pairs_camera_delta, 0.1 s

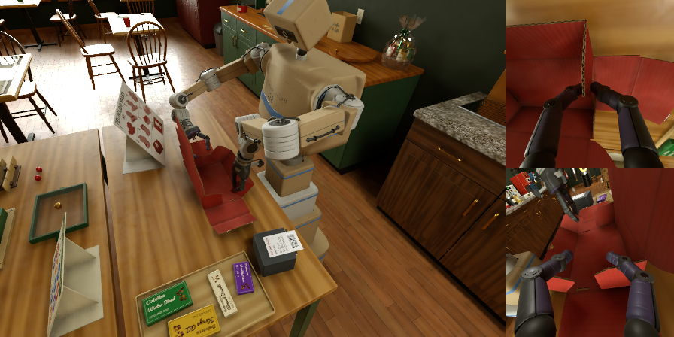R -231 -75 1176, 50 77 -39, -85 52 -8, 50, tips 0 -34 146, 0 33 147. L -67 77 1054, -23 71 67, 40 69 -60, 0, tips 0 8 147, 0 -9 147. Base. Camera 825, 2 -75 -66

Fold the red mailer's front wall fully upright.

R: position x=+1 y=+5 z=+5 rotation rx=+0.9 ry=+0.8 rz=-1.0 grip=+16 thumb thumb_x=+0 thumb_y=+0 thumb_z=+0 index index_x=+0 index_y=+17 index_z=+0 | L: position x=+0 y=+0 z=+0 grip=-1 thumb thumb_x=+0 thumb_y=-6 thumb_z=-4 index index_x=+0 index_y=+11 index_z=-6 | base forward=+0 left=+0 turn_left=+0.0
